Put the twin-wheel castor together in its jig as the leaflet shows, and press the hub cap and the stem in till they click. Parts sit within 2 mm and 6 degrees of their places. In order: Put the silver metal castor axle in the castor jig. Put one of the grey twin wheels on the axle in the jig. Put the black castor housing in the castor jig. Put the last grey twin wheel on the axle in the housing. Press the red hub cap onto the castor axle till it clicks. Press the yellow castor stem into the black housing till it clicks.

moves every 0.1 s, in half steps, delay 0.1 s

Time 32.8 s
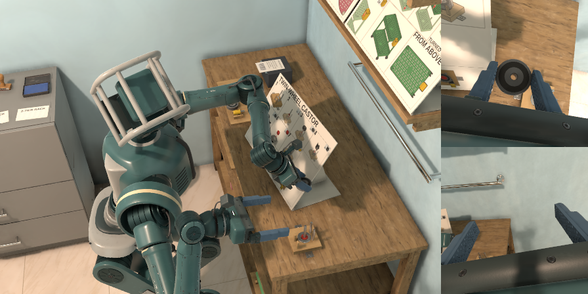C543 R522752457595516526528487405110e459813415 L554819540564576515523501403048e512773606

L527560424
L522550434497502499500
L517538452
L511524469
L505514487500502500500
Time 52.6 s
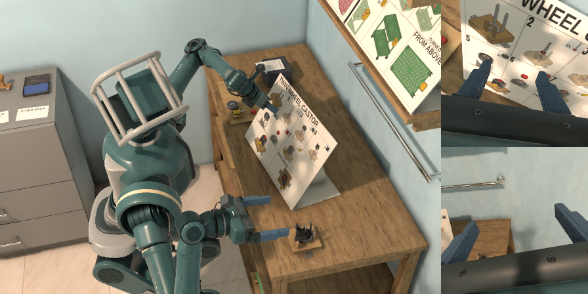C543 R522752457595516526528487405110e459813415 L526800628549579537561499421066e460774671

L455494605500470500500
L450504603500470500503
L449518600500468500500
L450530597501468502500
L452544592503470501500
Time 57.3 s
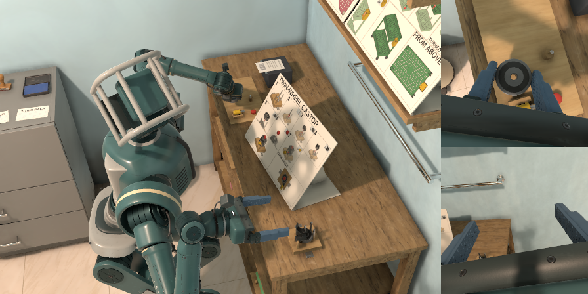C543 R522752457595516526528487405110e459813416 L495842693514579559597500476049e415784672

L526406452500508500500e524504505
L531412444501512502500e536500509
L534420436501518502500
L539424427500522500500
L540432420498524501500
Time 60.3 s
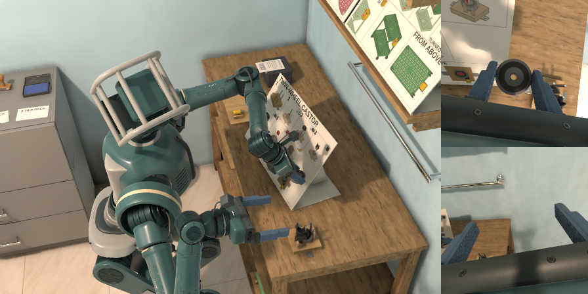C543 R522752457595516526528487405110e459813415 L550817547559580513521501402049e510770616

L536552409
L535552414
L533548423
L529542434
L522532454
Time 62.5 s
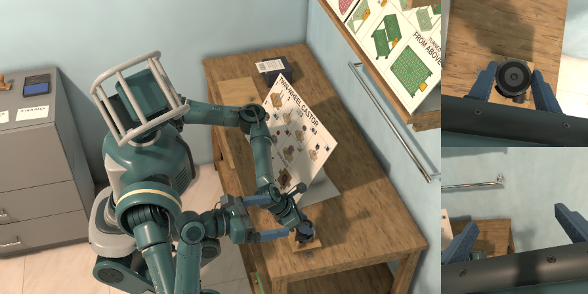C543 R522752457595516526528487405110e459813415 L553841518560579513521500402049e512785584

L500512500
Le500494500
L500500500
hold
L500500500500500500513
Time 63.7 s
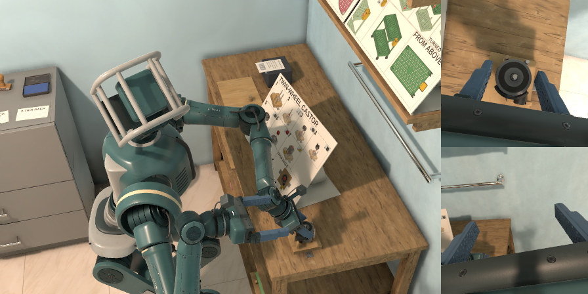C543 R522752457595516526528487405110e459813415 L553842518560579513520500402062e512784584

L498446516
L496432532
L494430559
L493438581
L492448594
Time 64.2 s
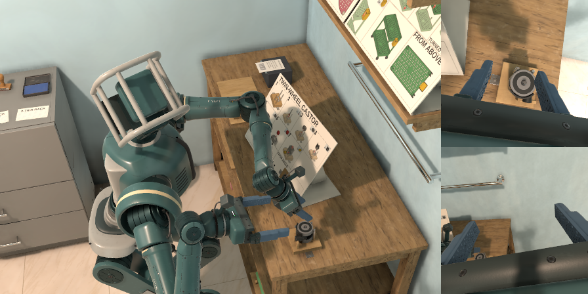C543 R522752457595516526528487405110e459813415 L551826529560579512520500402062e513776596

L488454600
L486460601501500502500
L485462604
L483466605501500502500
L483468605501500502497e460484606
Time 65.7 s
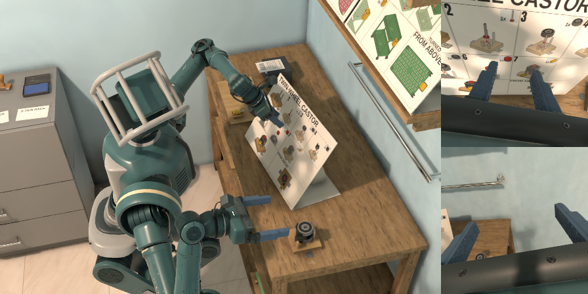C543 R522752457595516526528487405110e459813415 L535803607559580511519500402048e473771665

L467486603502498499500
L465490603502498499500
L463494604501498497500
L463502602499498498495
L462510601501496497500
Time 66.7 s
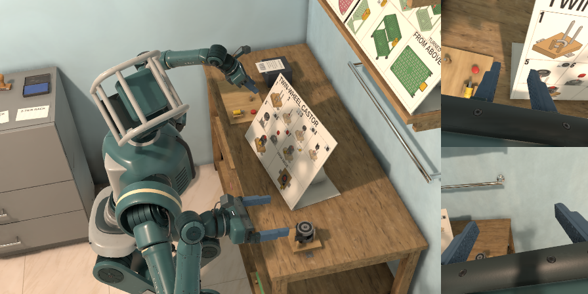C543 R522752457595516526528487405110e459813416 L517808659561578514522500403040e416786673

L489582567501498497500e454514483
L496590562
L504594555499498498500
L507594549499496498500
L511586541e509498505
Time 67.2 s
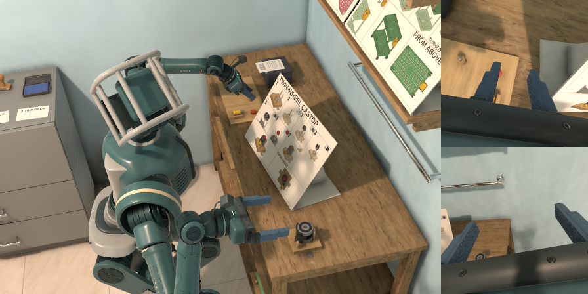C543 R522752457595516526528487405110e459813416 L515831675562577515524500403040e406788669

L511574532e520504507
L509554522
L508534514
L503518507
hold
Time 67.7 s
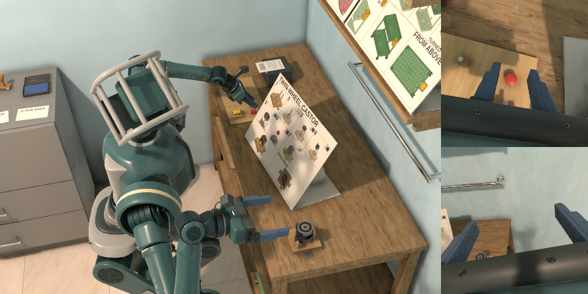C543 R522752457595516526528487405110e459813415 L517846682562577516525500403040e409788670

L500500500
hold
L502500499
L502510499
L502522499
L501532497
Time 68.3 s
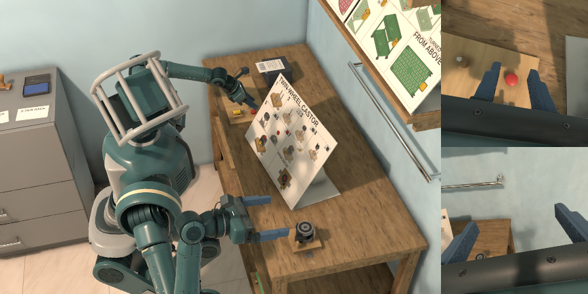C543 R522752457595516526528487405110e459813415 L517847682562577516525500403040e410788671

L501536497
L502530499
L500522500
L500512500
hold
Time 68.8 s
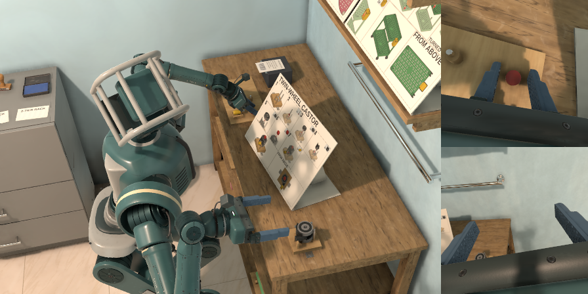C543 R522752457595516526528487405110e459813415 L518855682562577516525500403040e413788671

hold
L500500500500500500460
hold
hold
hold
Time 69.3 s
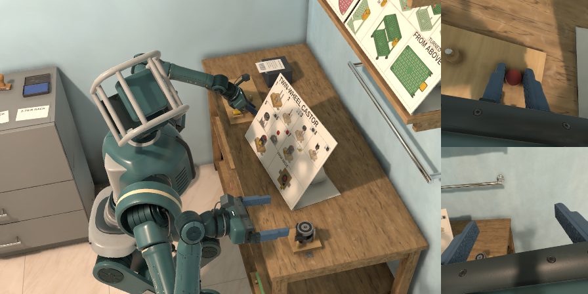C543 R522752457595516526528487405110e459813415 L518855682562577516525500403022e413788671

hold
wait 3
L500484500
L497464499
L492440497
L488420492e469506489
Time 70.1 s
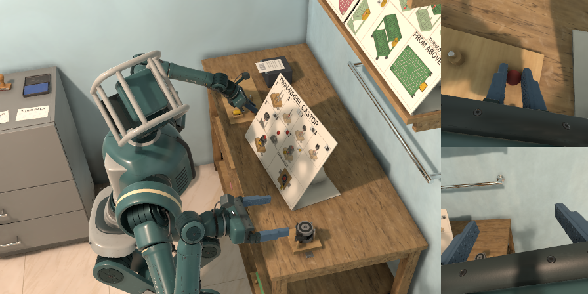C543 R522752457595516526528487405110e459813415 L518851682562577516525500403021e412787671

L488404486e474506489
L491394478e482504493
L494394470e497502497
L498396460501502502500e508502503
L504404448e525498509
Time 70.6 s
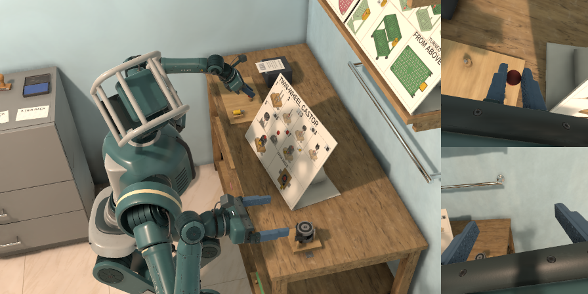C543 R522752457595516526528487405110e459813415 L515827677562577516525500403021e406788669

L512410434e537494515
L518418423e555490518
L521432415499502503500
L525442409
L529454403501502502500
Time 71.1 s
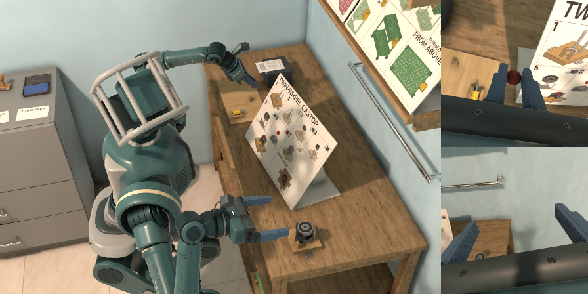C543 R522752457595516526528487405110e459813415 L519803657561578515524500403021e421785674

L531466398501502502500
L532478395
L533486393498502501500
L535494392
L535500392500502500500e614462476
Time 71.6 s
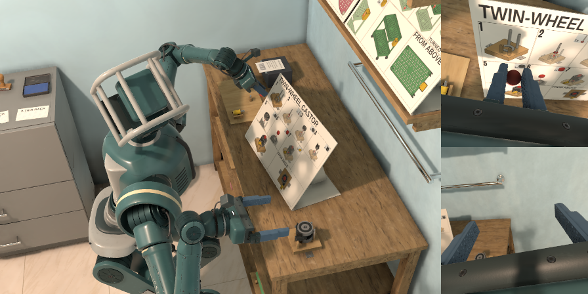C543 R522752457595516526528487405110e459813415 L527796630561578514523500403021e448777674

L533506393500502500500
L533510393500502500500
L533518393
L534522395
L532524395500502500500
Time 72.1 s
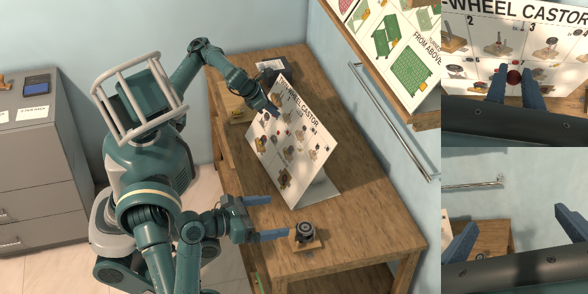C543 R522752457595516526528487405110e459813415 L535798605561578514522500402021e472770665

L532528395e591484423
L530532396
L530532396
L528536397499502498500
L529540399
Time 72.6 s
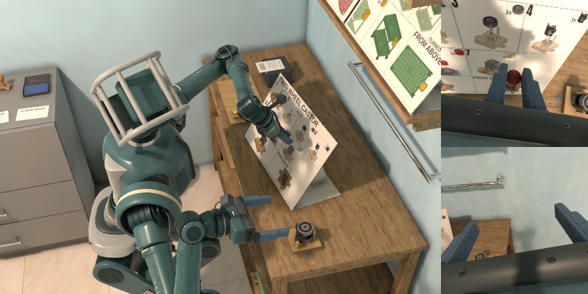C543 R522752457595516526528487405110e459813415 L544805578561578514521501402021e496767644

L527542400
L525544400499500498500
L525544400e537516402
L525546400e529516403
L524550401
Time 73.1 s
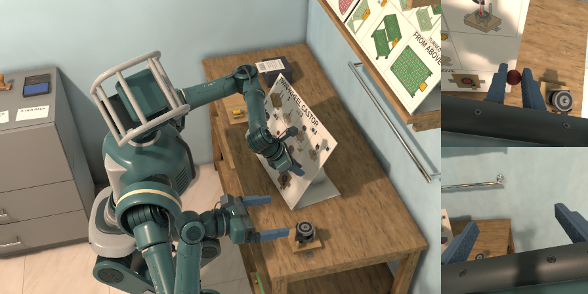C543 R522752457595517526528487405110e459813415 L551816552562578514521500402021e509772619

L522554402499502498500
L523552404
L518548414499500498500
L516542428
L513532447
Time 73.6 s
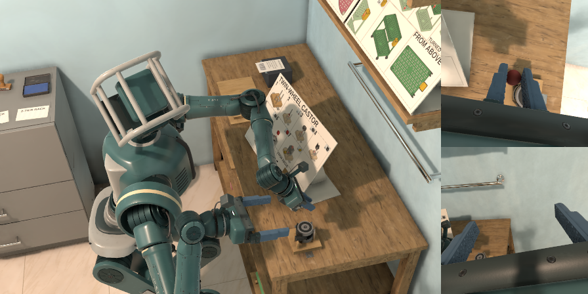C543 R522752456595516526528487405110e459813415 L556830527562577514521500402021e513779593

L509522466
L505510485
hold
hold
hold
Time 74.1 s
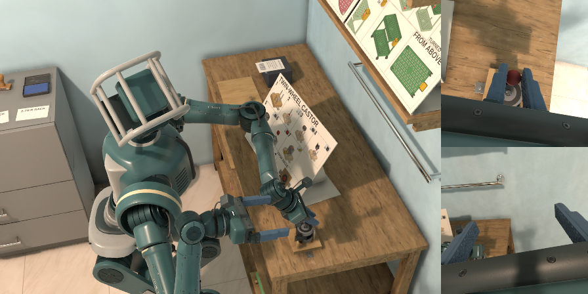C543 R522752457595516526528487405110e459813415 L558835519563577513521500402021e512782585

L500500500
L495500498
L484502498
L477502497
L477504497
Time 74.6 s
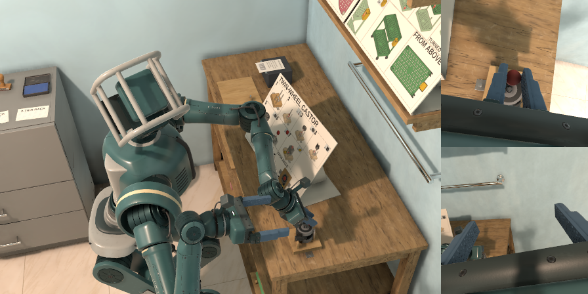C543 R522752457595516526528487405110e459813415 L555835518563577513521500402021e512782585

L481508495
L490512498502500499500
L497514499
L500514500
L500512500
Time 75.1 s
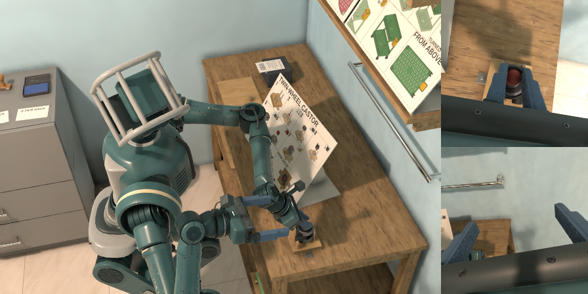C543 R522752457595516526528487405110e459813415 L553837518563576514521501402021e512784584

hold
hold
hold
L500506500
L500512500
L500516500
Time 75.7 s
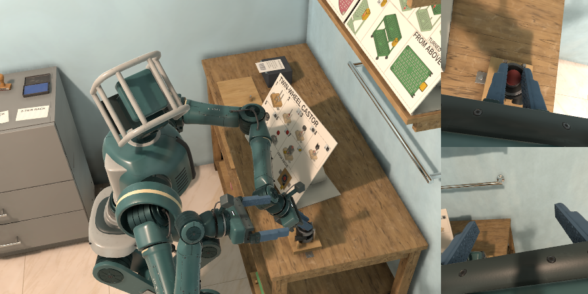C543 R522752457595516526528487405110e459813415 L553838518564576514521500402021e512784584

L500520500
L501520502
hold
L501512502
L501504502
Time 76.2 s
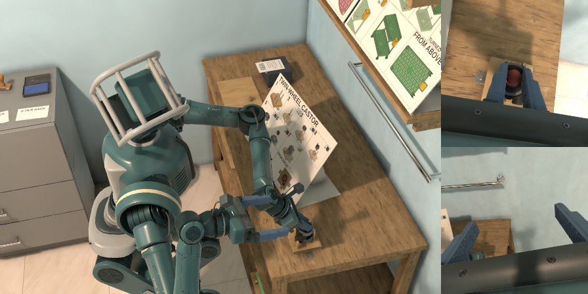C543 R522752457595516526528487405110e459813415 L553839518564576514521500402021e512785584

L501496502499500503500
L500492500
L500490500
hold
hold
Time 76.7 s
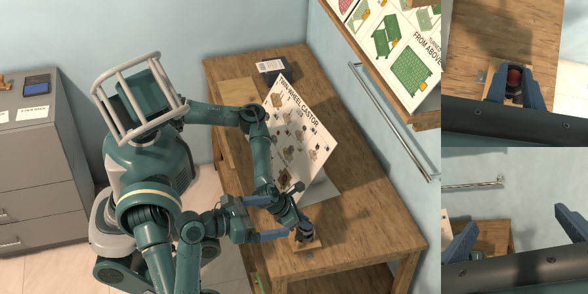C543 R522752457595516526528487405110e459813415 L553838518563576513521500402021e512784584

hold
L500504500
L500506500500500500513
L500506500
hold
hold
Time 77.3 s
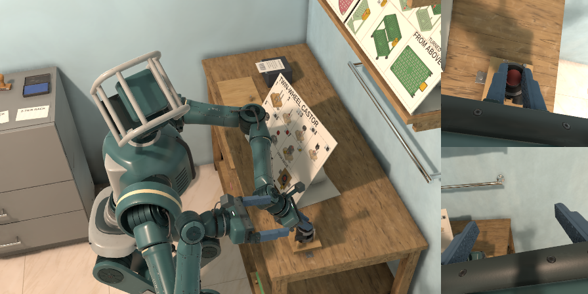C543 R522752457595516526528487405110e459813415 L553839518563576513521500402021e512784584

hold
hold
hold
hold
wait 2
L499484503
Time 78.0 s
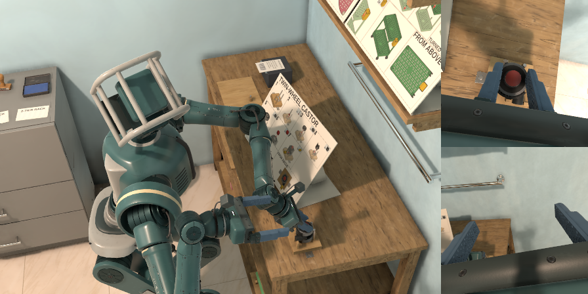C543 R522752457595516526528487405110e459813415 L553839518563576513521500402034e512784584

L498468512
L496458536
L492456564
L487454588
L485454599
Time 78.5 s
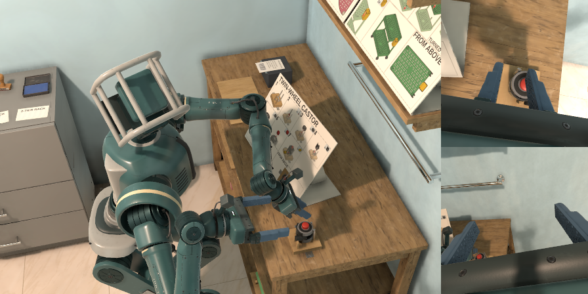C543 R522752457595516526528487405110e459813415 L552830527563576513521500402034e513780592

L483456605501500502500e490466606
L482460607502500504500
L480462608500498504500
L480464608500498504500
L479464606500500504500
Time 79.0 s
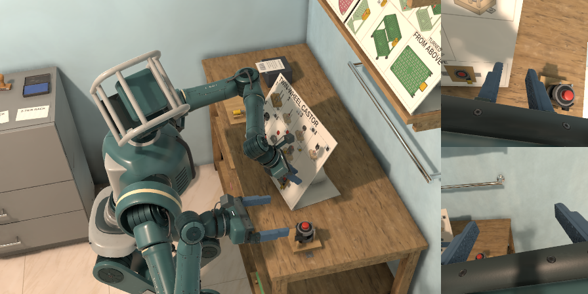C543 R522752457595516526528487405110e459813416 L547819554562578513521500402034e509773619

L478466607500500506500
L476468608500498506500
L477470610500498504500e428486597
L474472609500500504500
L474474609498500505500
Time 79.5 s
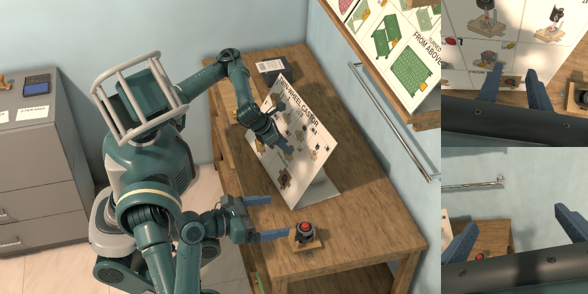C543 R522752457595516526528487405110e459813416 L541810582559580513521500402034e495770646

L471478607499500507500
L471482607
L468484609500498504500
L466488610500498504497
L465494608
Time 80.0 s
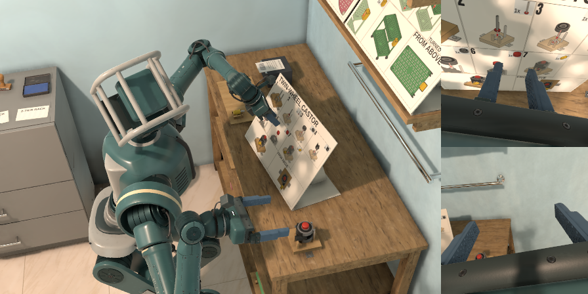C543 R522752457595516526528487405110e459813415 L533805610555583512521499402033e469773667

L462502607502500504500
L459510604500500504500
L456518603
L455530599
L453538595e386530491
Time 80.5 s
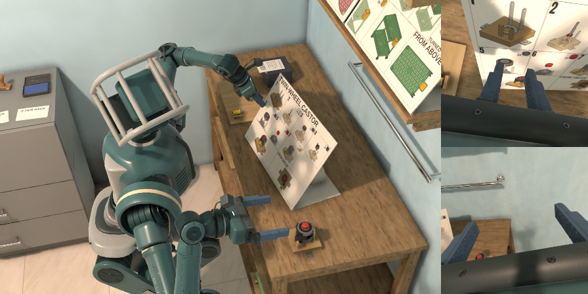C543 R522752457595516526528487405110e459813415 L522807637553584511521500402031e438780675

L453550589501500502500e392530485
L455558584
L455566579
L456574575
L458576572500500500500e432512472
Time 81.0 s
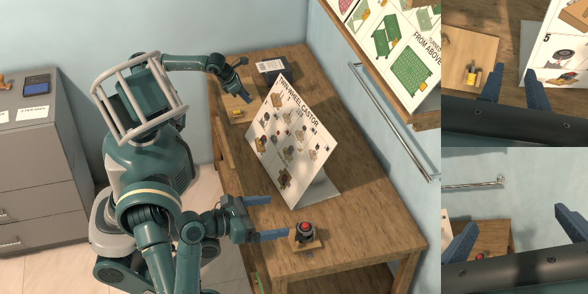C543 R522752457595516526528487405110e459813416 L510822660552585511521500402031e411786671

L460578571e448512474
L466572564
L471562555
L480544541
L487528527
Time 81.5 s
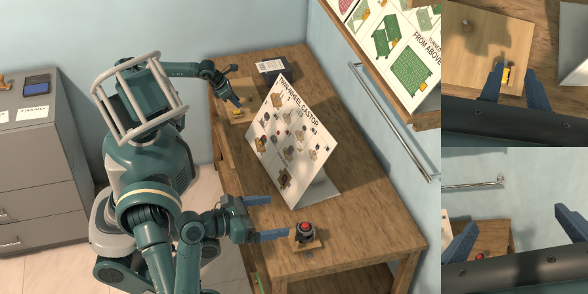C543 R522752457595516526528487405110e459813415 L500841676552585511521500402031e398788665

L495514513
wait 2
L500500500
L500502500
L499510498
L498522496
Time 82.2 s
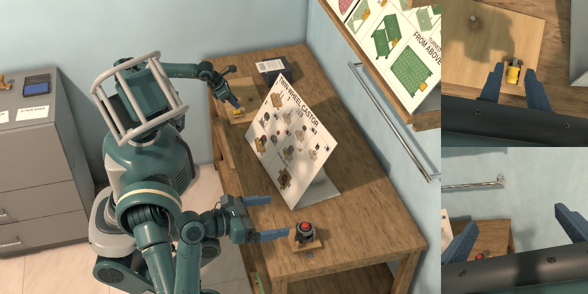C543 R522752457595516526528487405110e459813416 L499843679552585511521500402031e397788665

L500530496
L501534497e505508502
L500530500
L500522500
L500512500
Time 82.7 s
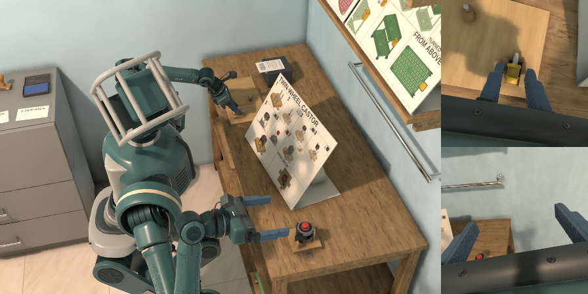C543 R522752457595516526528487405110e459813415 L499850678552585511521500402031e398788665

hold
hold
L500500500500500500469
hold
hold
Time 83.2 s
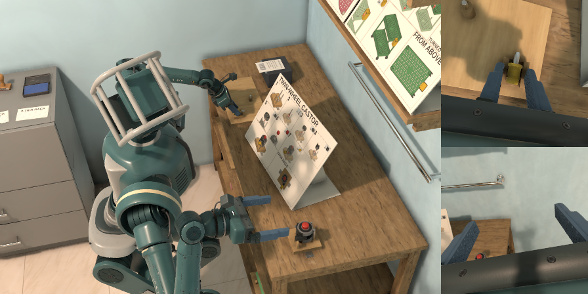C543 R522752457595516526528487405110e459813415 L499852678552585511521500402023e398788665

hold
hold
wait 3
L500482500
L500464500
L502440495
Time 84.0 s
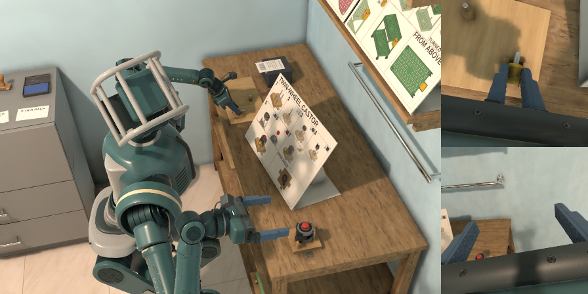C543 R522752457595516526528487405110e459813415 L499850678552585511521500402020e398788665

L507420486e495500498
L514406472e508504503
L522402460
L528406447
L531410439499500503500
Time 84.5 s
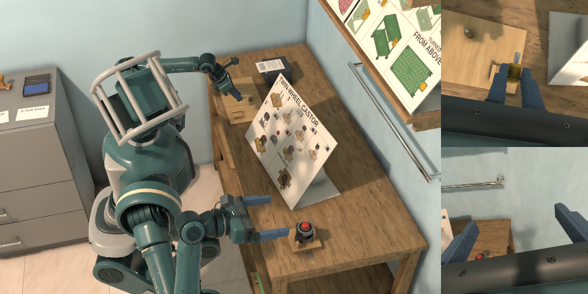C543 R522752457595516526528487405110e459813416 L504825670552585511521500402020e401787667

L532418430
L535424423e577494528
L535432418499500503500
L535438414
L533446408
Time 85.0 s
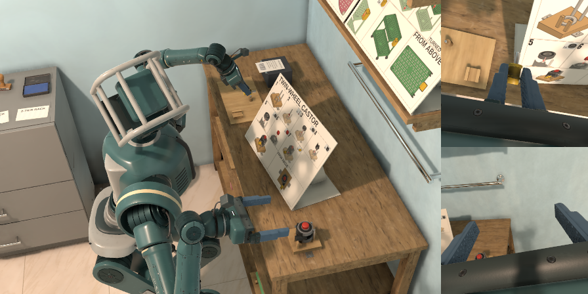C543 R522752457595516526528487405110e459813415 L512807652550586511521500402020e416785672

L533452404501498502500
L532460400
L529468394
L524480392498500501500
L521490389e617462468
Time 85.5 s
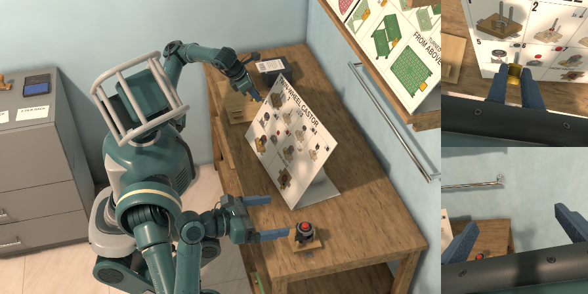C543 R522752457595516526528487405110e459813415 L520796623549586511522500403020e452776673

L518500388e611460460
L516506389
L513518391
L510528390499500503500
L507536393
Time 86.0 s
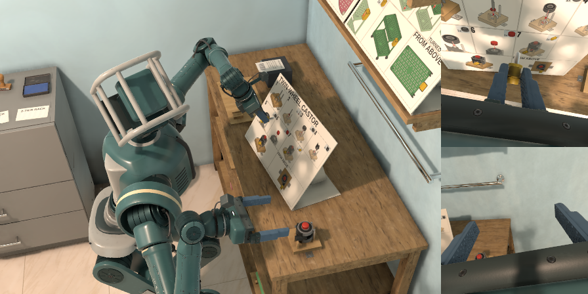C543 R522752457595516526528487405110e459813415 L525799594549587511523500403020e481768659

L505540394500502500500
L504546396e579496415
L502548397
L504552401
L504554401499500498500
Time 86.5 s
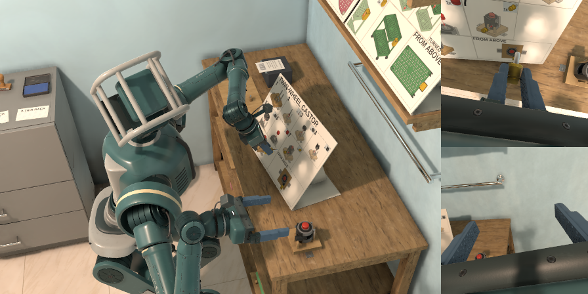C543 R522752457595516526528487405110e459813415 L526811567549587512522501402020e501768636

L507558402
L507558402499502498500
L507558404499502498500
L509558403
L512560404499502498500
